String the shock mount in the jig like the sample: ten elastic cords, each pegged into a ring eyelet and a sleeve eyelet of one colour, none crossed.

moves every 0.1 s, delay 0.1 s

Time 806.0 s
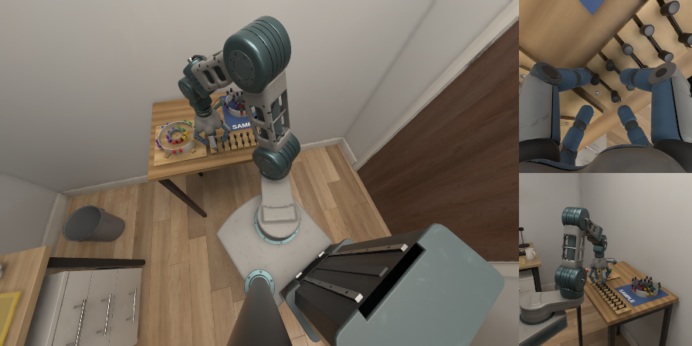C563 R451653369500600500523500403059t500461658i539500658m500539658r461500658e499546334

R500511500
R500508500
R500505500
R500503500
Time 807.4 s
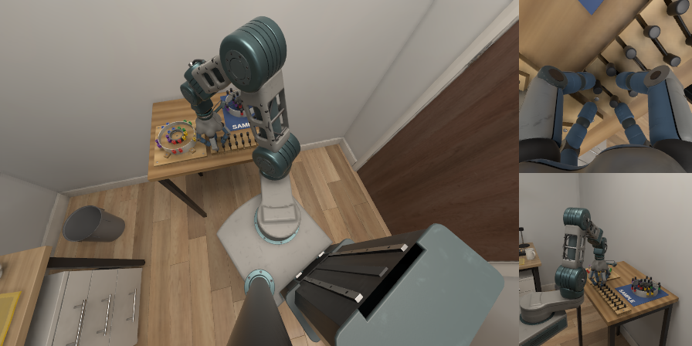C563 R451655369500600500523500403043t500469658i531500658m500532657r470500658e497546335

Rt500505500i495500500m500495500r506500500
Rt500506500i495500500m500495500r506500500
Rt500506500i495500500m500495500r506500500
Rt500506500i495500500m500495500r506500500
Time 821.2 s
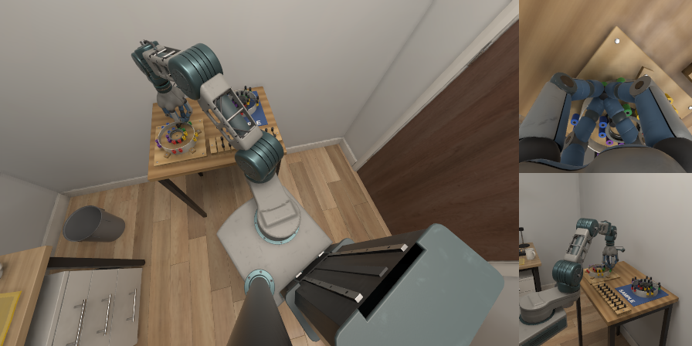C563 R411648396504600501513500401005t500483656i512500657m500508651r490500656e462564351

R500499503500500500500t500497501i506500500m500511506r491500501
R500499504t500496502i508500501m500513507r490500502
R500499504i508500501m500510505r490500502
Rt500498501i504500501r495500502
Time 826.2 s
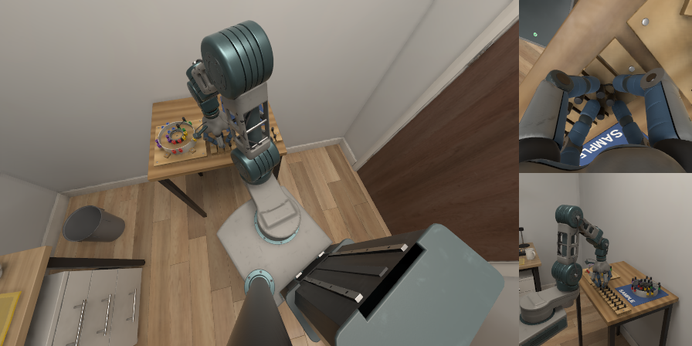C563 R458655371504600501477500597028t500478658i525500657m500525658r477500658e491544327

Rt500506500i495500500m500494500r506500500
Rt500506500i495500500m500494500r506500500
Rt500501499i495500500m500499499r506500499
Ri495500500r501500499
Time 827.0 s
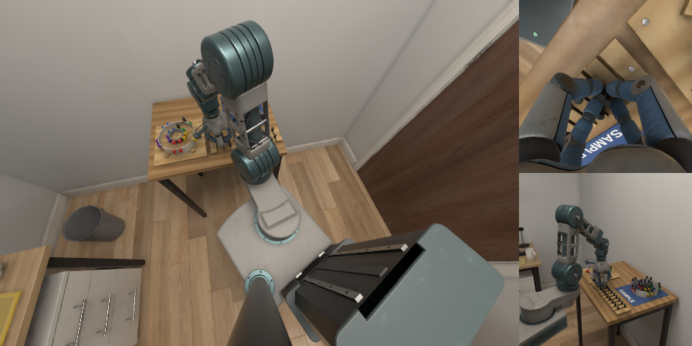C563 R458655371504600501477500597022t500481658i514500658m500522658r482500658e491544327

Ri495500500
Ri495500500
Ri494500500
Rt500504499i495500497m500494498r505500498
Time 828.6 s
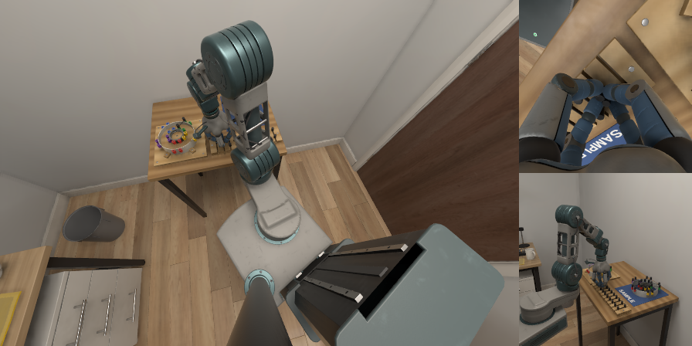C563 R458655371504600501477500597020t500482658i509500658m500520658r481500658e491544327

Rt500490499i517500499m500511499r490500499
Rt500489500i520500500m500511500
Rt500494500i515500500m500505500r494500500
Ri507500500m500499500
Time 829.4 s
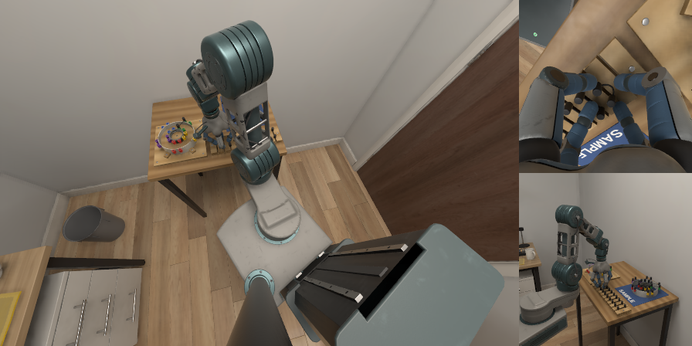C563 R458655371504600501477500597039t500471657i529500657m500529657r472500657e491544327

Rt500504500i495500500m500495500r505500500
Rt500505500i495500500m500495500r505500500
Ri495500500m500495500r505500500
Rt500505500i495500500m500495500r505500500
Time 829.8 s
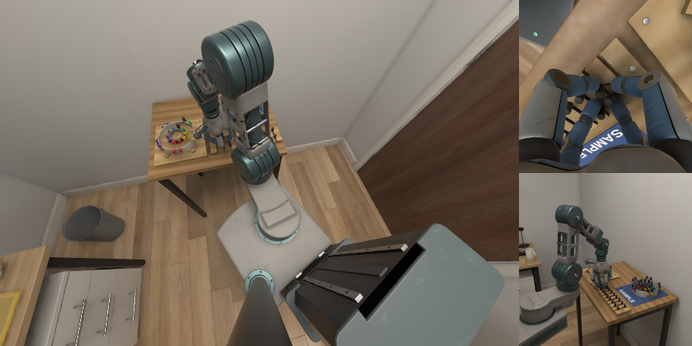C563 R458655371504600501477500597028t500476657i523500657m500523657r477500657e491544327

Rt500505500i495500500m500495500r505500500
Rt500499500i495500500m500499500r505500500
Rt500499500i495500500r505500500
Ri495500500m500500499r500500499
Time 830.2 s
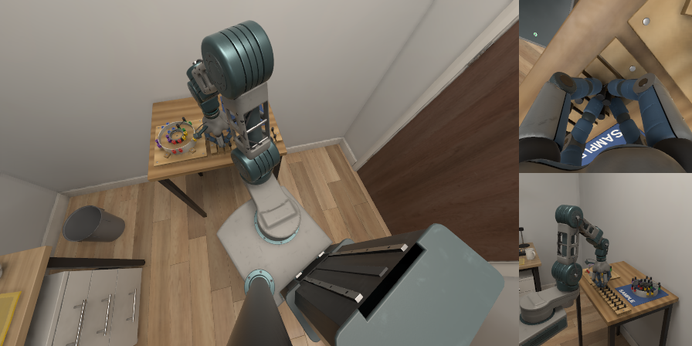C563 R458655371504600501477500597023t500479658i516500658m500520658r483500658e491544327

Ri495500500r499500500
Ri495500500
Ri495500500
Rt500501500i499500500r501500500
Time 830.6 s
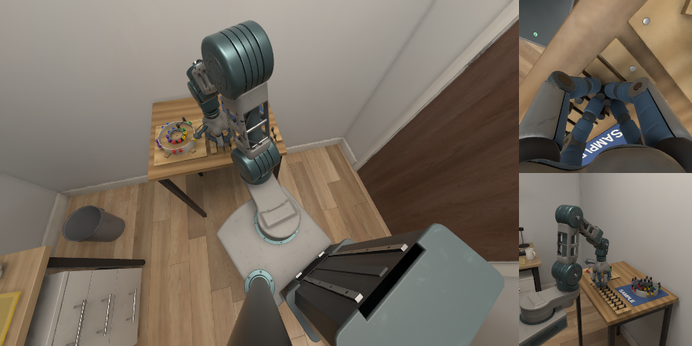C563 R458655371504600501477500597024t500478658i511500658m500521658r483500658e491544327

Rt500505498i495500497m500494498r506500497
Rt500507497i491500494m500490496r511500495
Rt500507496i489500493m500488495r512500494
Rt500507497i489500494m500489495r512500494
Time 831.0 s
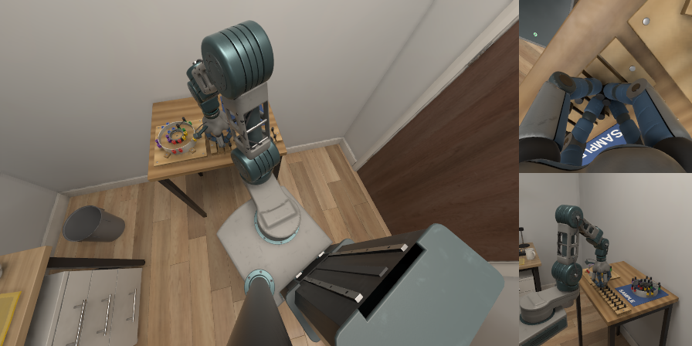C563 R458655371504600501477500597020t500481657i510500657m500519657r484500657e491544327

hold
hold
Rt500503498i495500497m500494497r506500497
Rt500500499i500500499m500499500r499500500
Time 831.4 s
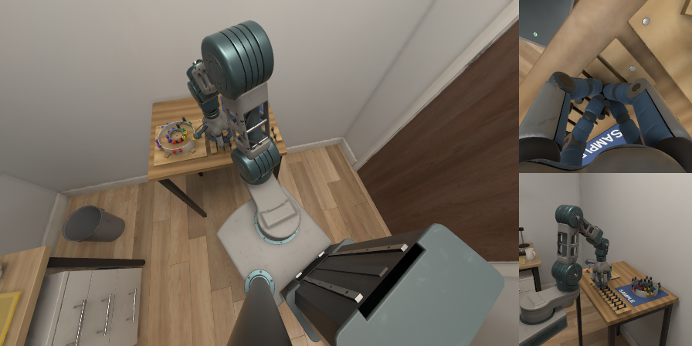C563 R458655371504600501477500597019t500481657i509500657m500519657r485500657e491544327

Rt500498500i502500500m500502500r498500500
Rt500496500i504500500m500504500r496500500
Rt500490500i516500500m500510499r488500499
Ri517500500m500509500r489500500
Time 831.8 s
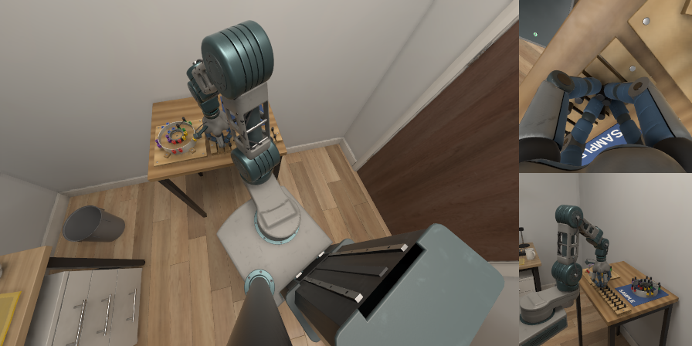C563 R458655371504600501477500597024t500478657i512500657m500521657r482500657e491544327

Rt500496500m500505500
hold
Rr499500500
R501500500t500501501
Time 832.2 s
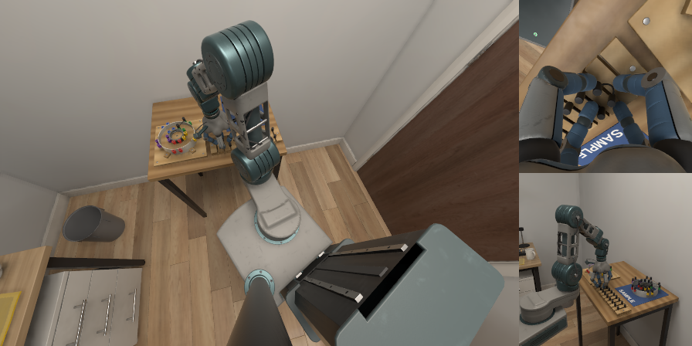C563 R458655371504600501477500597039t500471657i528500657m500529657r471500657e491544327

Rt500503501i496500501m500496500r505500500
Rt500504500
Rt500505500i496500500m500496500
Rt500505500i494500500m500495500r505500500
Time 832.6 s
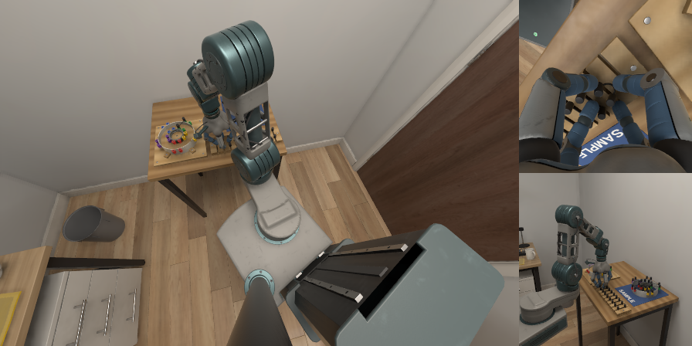C563 R458655371504600501477500597034t500474657i526500658m500526657r475500657e491544327

Rt500505500i494500500r505500500
Rt500505500i495500500m500495500r505500500
Rt500505500i494500500m500495500r505500500
Rt500500499i494500500m500499500r505500500
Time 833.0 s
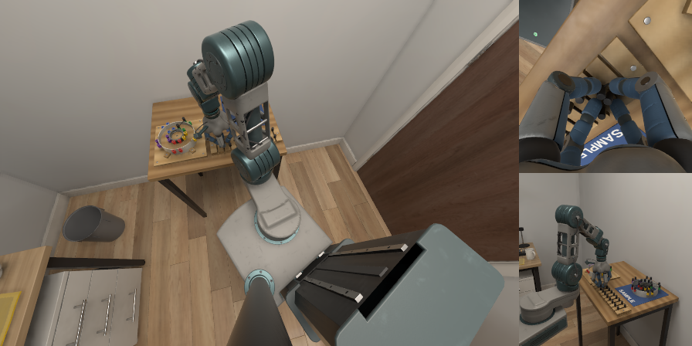C563 R458655371504600501477500597023t500480658i519500658m500522658r481500657e491544327

Rt500499500i494500500m500501500r505500500
Ri494500500r505500500
Ri494500500r505500500
Ri494500500r500500499
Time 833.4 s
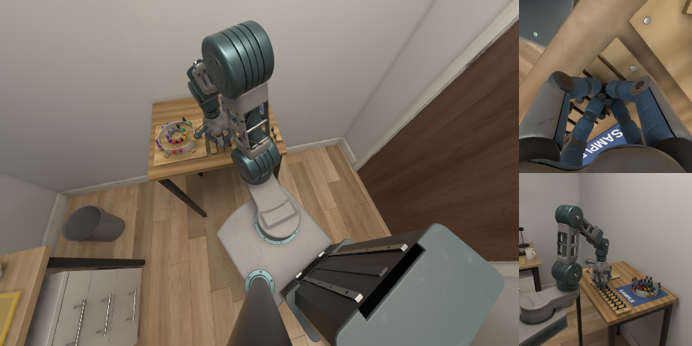C563 R458655371504600501477500597024t500479658i514500658m500522658r485500658e491544327

Rt500504499i495500497m500495498r504500498
Rt500508496i489500493m500488495r511500494
Rt500512495i483500490m500483492r518500491
Rt500508496i487500493m500488494r513500493
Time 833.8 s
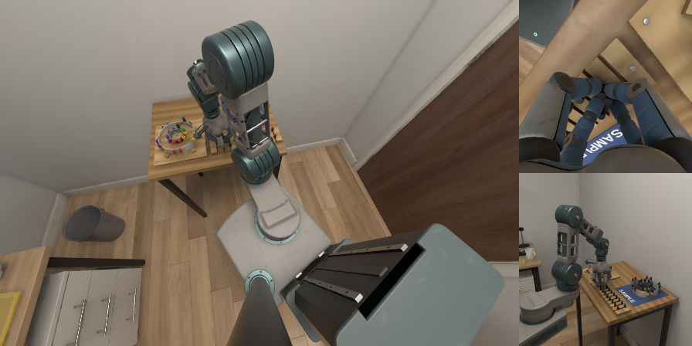C563 R458655371504600501477500597021t500481657i511500658m500520657r486500658e491544327

hold
hold
R500486500500498500500t500513494i480500488m500481490r520500489
R500473501500493500500t500519489i471500479m500471482r529500480
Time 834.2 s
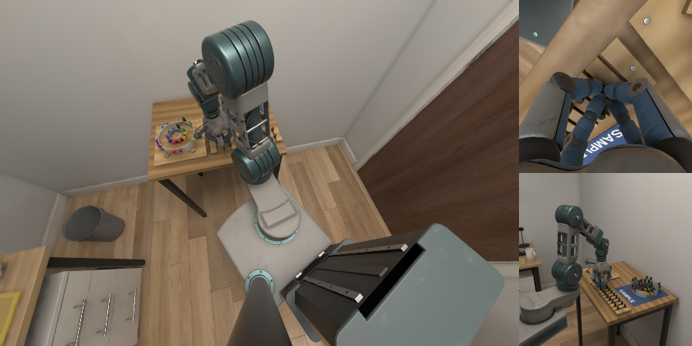C563 R458655371504600501477500597019t500481657i511500658m500520657r487500657e491544327

R499469501500480500500t500522487i468500476m500468479r533500477
R495472501500466499500t500524485i465500472m500465476r536500473
R490476503501460499500t500526484i462500469m500462472r539500469
R485480504501460499500t500527483i461500467m500460471r541500467
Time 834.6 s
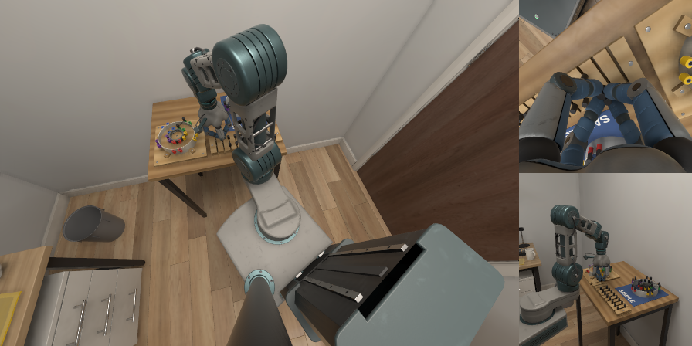C563 R457642371504600503444500583017t500482656i510500657m500519657r487500657e498543321

R479486505501460499500
R475491507501459499500
R474496507501459499500
R474499507501460500500
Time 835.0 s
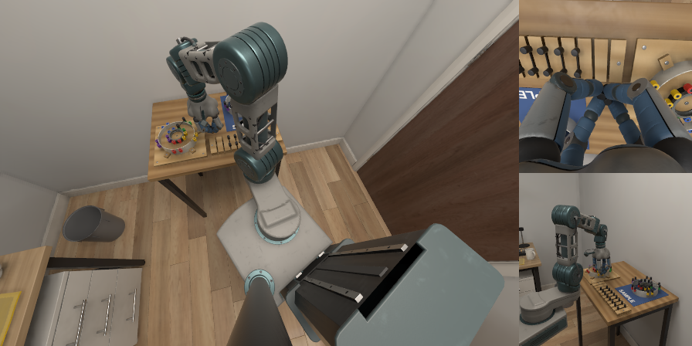C563 R448636374502600506406500535017t500482656i509500657m500518657r488500657e494544325

R473500507501460500500
R474500507501459500500
R474500507501459501500
R474500508501460501500
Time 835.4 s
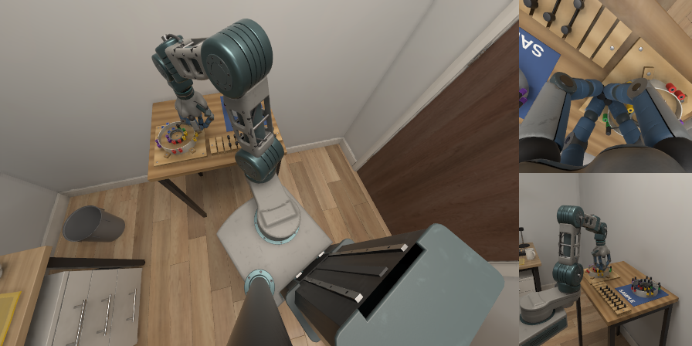C563 R438636376499600507401501483017t500482656i509500657m500518657r488500657e490545329

R474500508501460501500
R473500507501459501500
R474500507501459501500
R474500508501460502500
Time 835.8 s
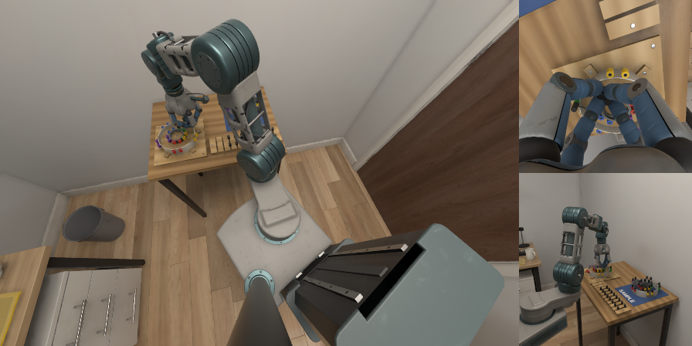C563 R424636380494600506435500424017t500482656i509500657m500518657r488500657e482548336

R474500508501460502500
R474500508501460502500
R474500508500460502500
R474500508500460501500
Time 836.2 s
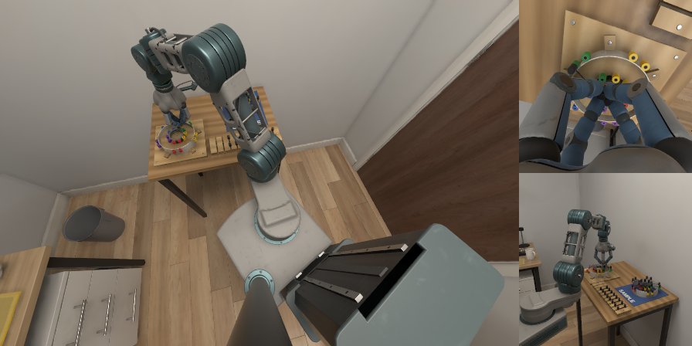C563 R413636383489599501489500401017t500482656i509500657m500518657r488500657e475553342

R475503508500459501500
R476507507500461502500
R483514505500469502500
R492519503500479501500
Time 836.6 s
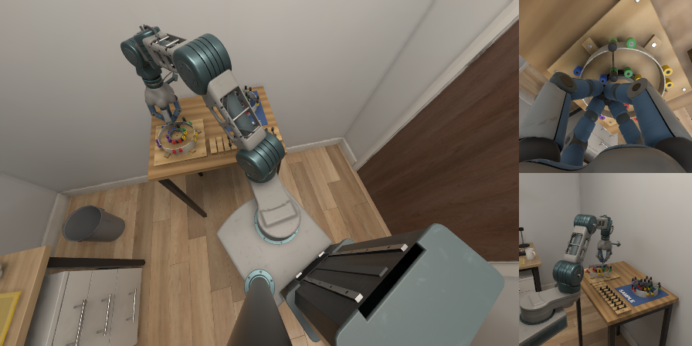C563 R402638386489599494546500411017t500482656i509500657m500518657r488500657e466561350

R497513501500489501500
hold
Rt500525485i464500471m499463473r538500470
Rt500520489i471500479m499470481r532500478
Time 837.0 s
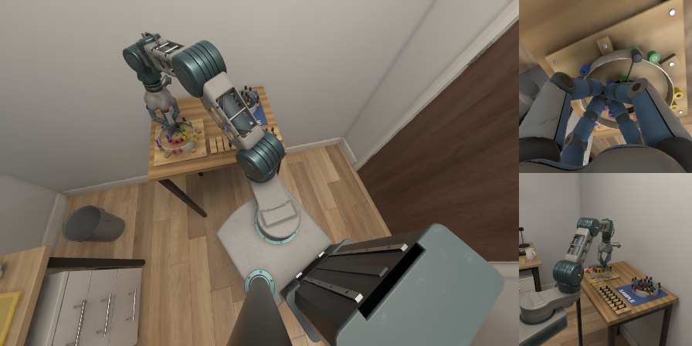C563 R401643386490599493559500419017t500482656i509500657m500518657r488500657e465563351

Rt500519489m499471481r531500478
R501501499
R501503499m499470481
R500505499
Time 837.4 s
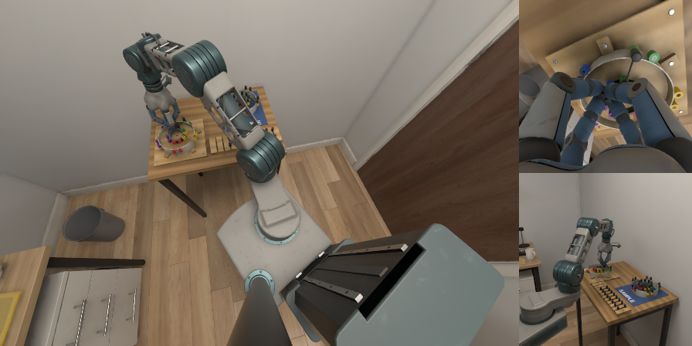C563 R401643386489599493558500419018t500482656i510500657m500519657r487500657e465563351

R500505500
R500505500
R500505500
R499505499t500522487i468500476m499467478r535500474
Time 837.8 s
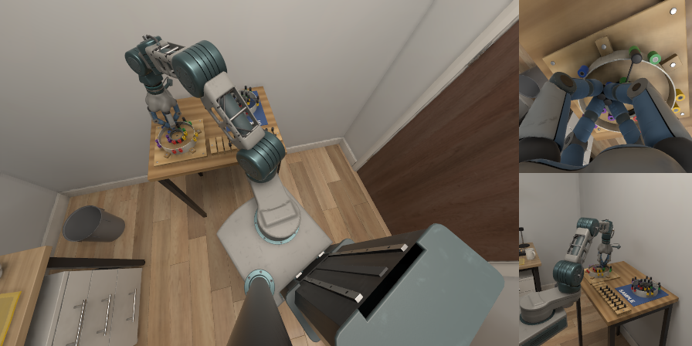C563 R401645386489599493558500419018t500482656i510500657m500519657r487500657e465563351

R500504499t500525485i464500472m499463474r538500470
Rt500527483i461500468m499460470r541500466
Rm499460470
Rm499460470
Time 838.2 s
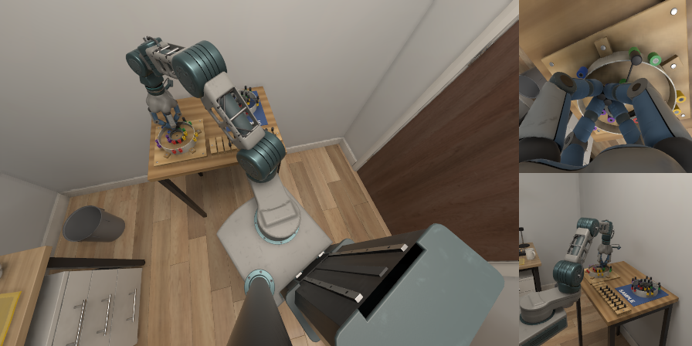C563 R401645386489599493558500419017t500482656i509500657m500518656r488500657e465563351

R499504499t500528482i461500466m499459468r542500464
R499506499i460500466m499459468
R500508499m499459468
R500510499m499459468
R500511499m499459468
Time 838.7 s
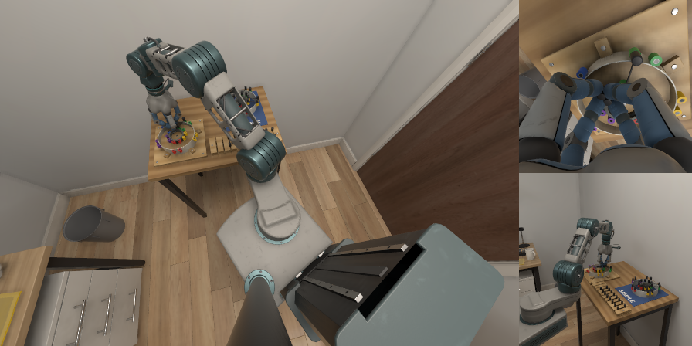C563 R401646386489599493558501419017t500482656i509500657m500518656r488500657e465563351

R500511499t500528481i460500464r542500465
R500511499
hold
hold
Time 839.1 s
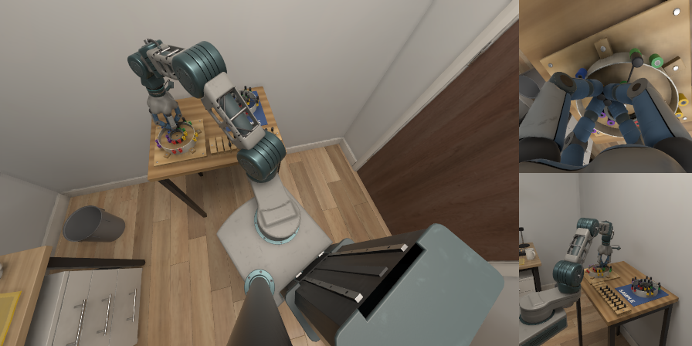C563 R401647387489599493558501419017t500482656i509500656m500518656r487500657e464564352

R500505499
R500501499t500524486i465500473m500465476r536500473
R500500499t500519490i472500480m500472483r530500480
Rt500513494i480500487m500480489r522500487
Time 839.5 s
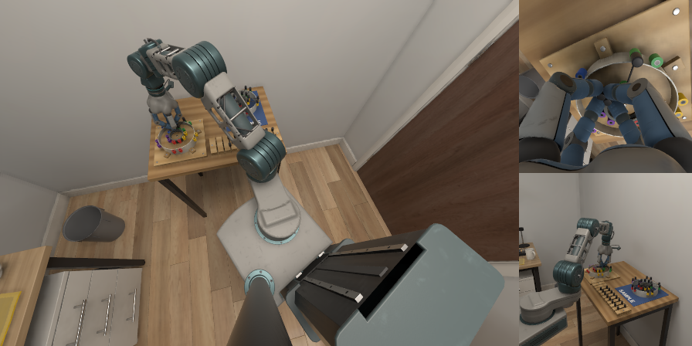C563 R401647386489599493558500419017t500482656i509500657m500518656r487500657e465563351

Rt500510496i485500491m500485493r517500491
Rt500508497i488500493m500488494r514500493
Rt500506498i490500495m500491496r511500495
R500498500t500505498i492500496m500492497r509500496
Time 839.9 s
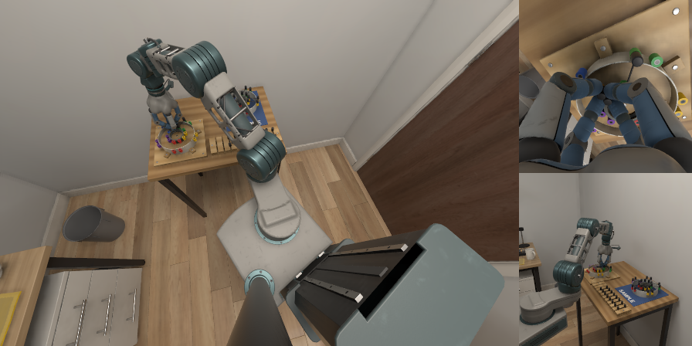C563 R401647386489599493558500419019t500481657i510500657m500519657r487500658e465563351

R499495500i493500496m500493497r508500496
R499492500t500504498i493500497m500494497
R500489500i494500497m500494497r507500496
R500489500r507500497
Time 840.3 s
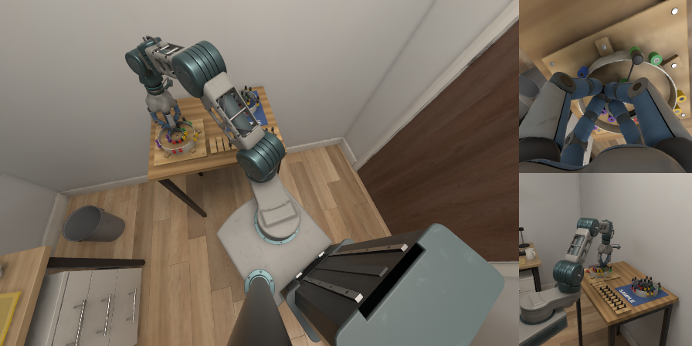C563 R401644386489599493558500419019t500481657i511500658m500519657r487500658e465563351

R500492500t500503499i495500497m500498499r505500498
Rm500499500
hold
hold
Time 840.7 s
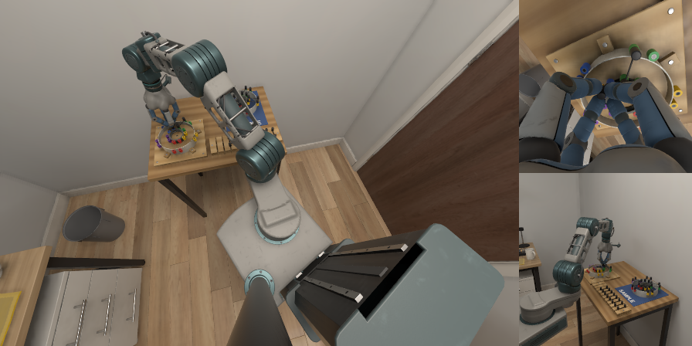C563 R401642386489599493558500419016t500480658i511500657m500515655r486500658e465563351

R496499503t500507497i490500495m500496498r510500495
R492499506500500499500t500511494i483500490m500489494r517500490
R488500509501500498500t500514492i479500487m500485491r521500487
R486501510502500497500i479500487
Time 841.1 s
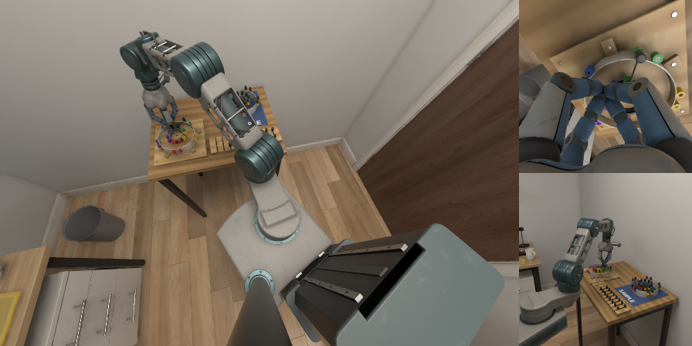C563 R399642388490599493558500419010t500482657i511500657m500511653r487500657e463564352

R487503509502500497500t500513494
R489506507502500498500i478500487m500491495
Rr520500488
R498501501
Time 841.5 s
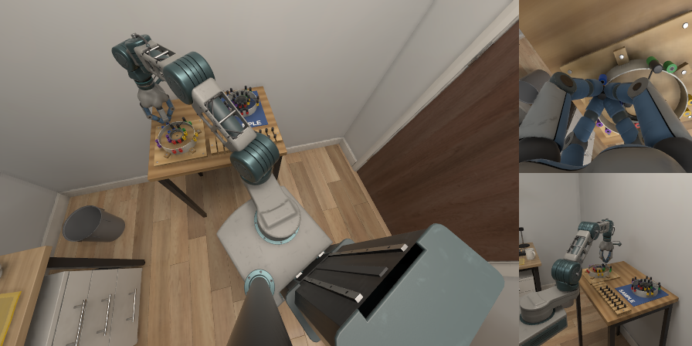C563 R394643391494600495558500419008t500482657i511500657m500509652r488500657e456570353

hold
hold
R500502501
R500504502
R500505502
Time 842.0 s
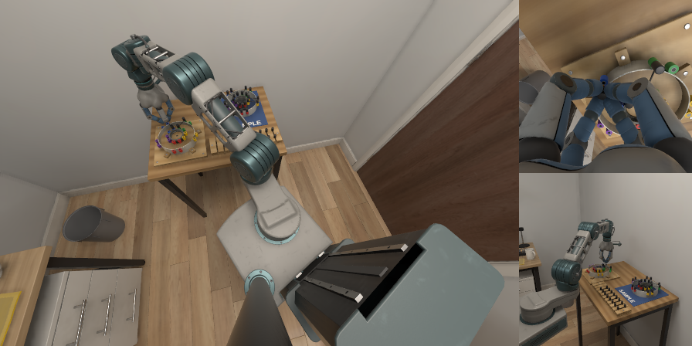C563 R394644392494600496558500419008t500482657i511500657m500509652r488500657e456571353

R499504501
R500504500
R499506500t500515492i475500484m500489493r523500486
Rt500517491i473500481m500486491r525500484
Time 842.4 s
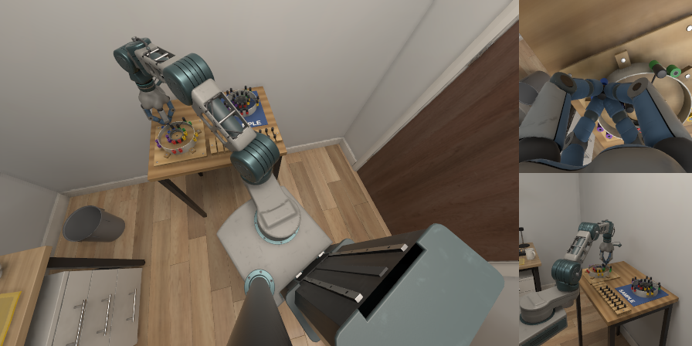C563 R394646392494600496558500419008t500482657i511500657m500509652r488500657e455571353

Rt500518490i470500479m500484489r528500482
hold
hold
R500505500t500526484i461500467m500475480r537500471
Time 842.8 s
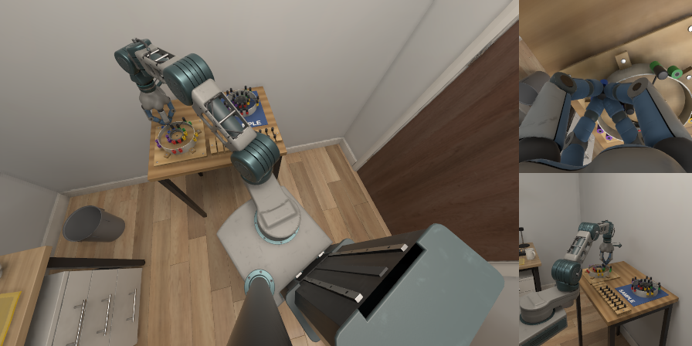C563 R394646392494600496558500419007t500482656i510500657m500508652r488500657e455571354

R500507500t500528482i458500463m500472477r540500467
R499509500
R499510500
R499510500
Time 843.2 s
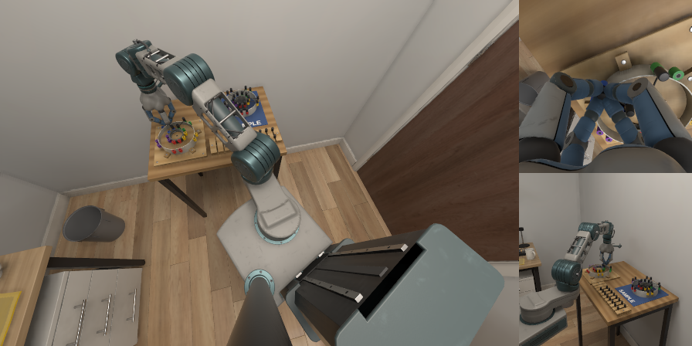C563 R394648392494600496558500419006t500482656i510500657m500507651r488500657e455571354

R499512500
R499513500t500528481i459500464r541500465
hold
hold
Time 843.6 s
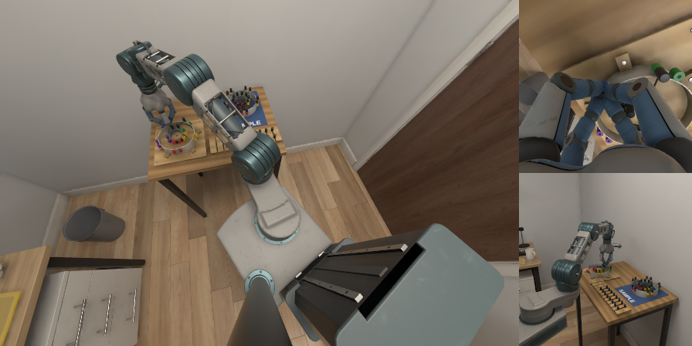C563 R393648393493600497558501419005t500483656i510500657m500507651r488500657e455571354

R499506500t500515492i477500485m500485490r523500485
R499501500t500500501i500500501m500499500r500500501
R498500502t500498500i502500500m500502500r498500500
R497500503m500500499
R497501504
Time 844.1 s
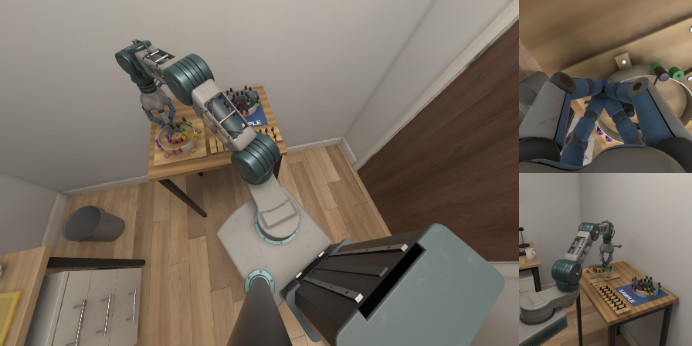C563 R394647392494600496558500419010t500480657i513500658m500509652r486500658e455572354

R497500503t500501500
Rt500503500i498500499m500496498
Rm500495498r502500499
Ri497500499m500494498
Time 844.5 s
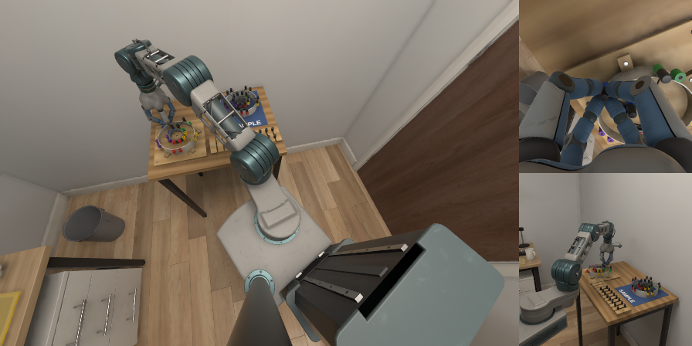C563 R393647393494600495558500419010t500482656i514500658m500512653r485500657e454573354

Ri496500498m500493497
Rt500497500i500500498m500496497r499500499
hold
Ri500500498m500495496r498500498
Rr499500500
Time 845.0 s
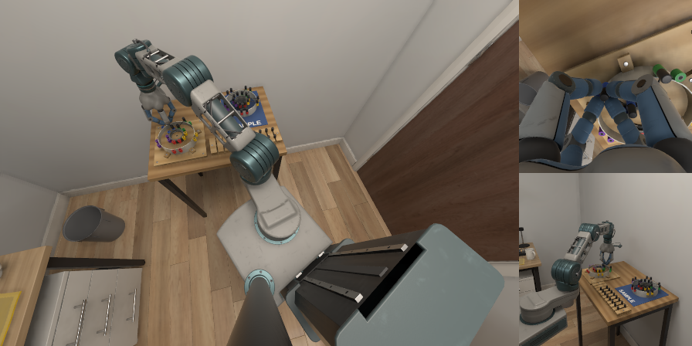C563 R393647393494600496558500419013t500480656i515500656m500512652r484500656e454573354

Ri500500499
R499499501m500494496
hold
Rt500496500i509500501m500499498r492500500
Rt500495501i510500502m500504501
Ri509500502m500508503r493500501
Rt500497501i505500501m500510504
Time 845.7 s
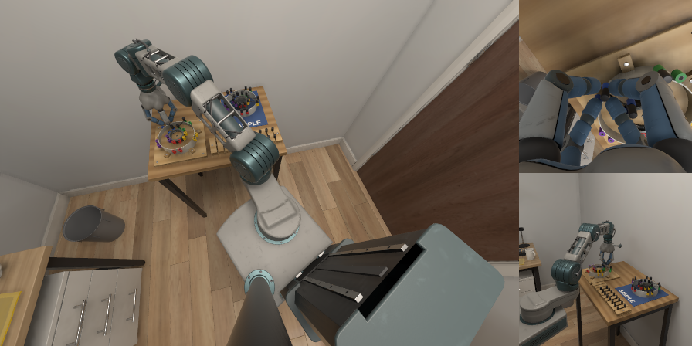C563 R393647393494600496558500419020t500476657i522500657m500515653r477500657e454573354

Rm500510504
Rm500506503r499500500
Rr499500500
R501497500500501500500t500494500i506500500m500507501r493500500
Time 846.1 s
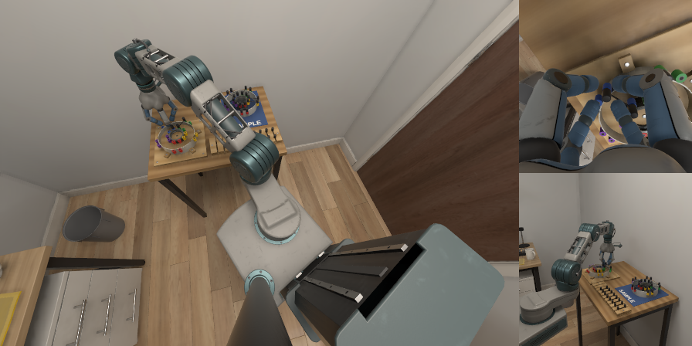C563 R393647393494600496558500419031t500474657i526500657m500525657r475500658e454573354

R505486498500507500500t500487500i513500500m500513500r487500500
R511476496500515500500m500512500
R520481494500527500500
R528493492500538499500t500498500
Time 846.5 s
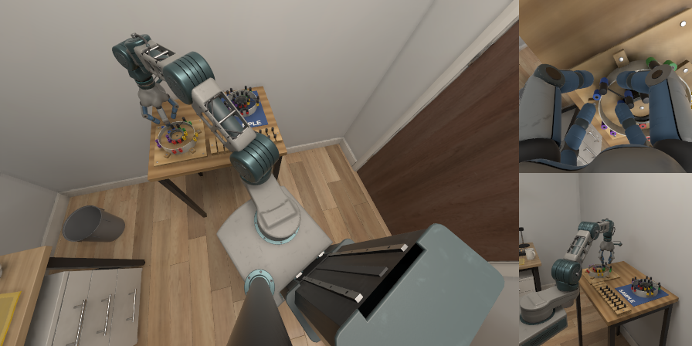C563 R396640392493600497544500410055t500462658i537500657m500536657r463500658e459566351

R532500491500543499500
R531501491500543499500
R531501490500543499500
R531501491499544499500
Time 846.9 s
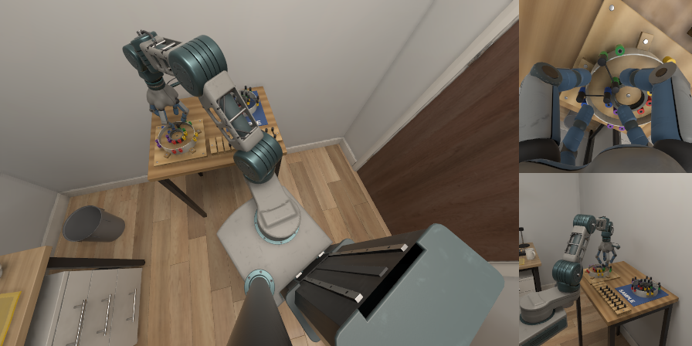C563 R409640388493600501482500402058t500461658i538500657m500538657r462500658e470555344

R531501490499544499500
R531502491499543499500
R531501490499543499500
R531501491499543499500
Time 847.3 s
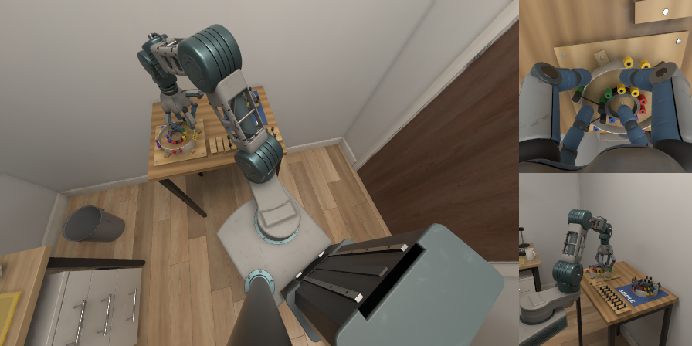C563 R421641385495600504432500427058t500461658i538500657m500538657r462500658e477551339

R530501491499543499500e519492489
R531501491499544499500e518493490
R531501491499544499500
R530501491499543500500
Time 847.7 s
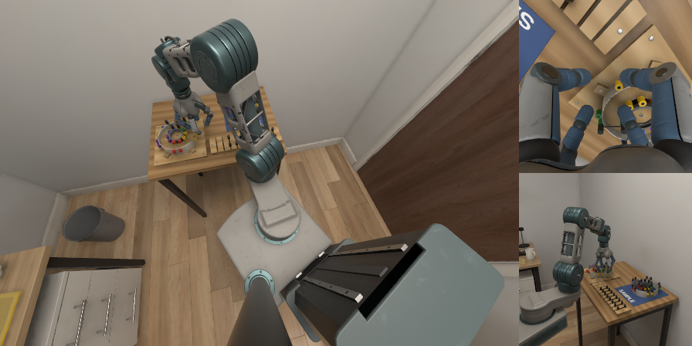C563 R435641381499600505401500484058t500461658i539500657m500538657r462500658e485547334

R531502491499543500500
R532501491499544499500
R531501491499544499500
R530503491499543500500
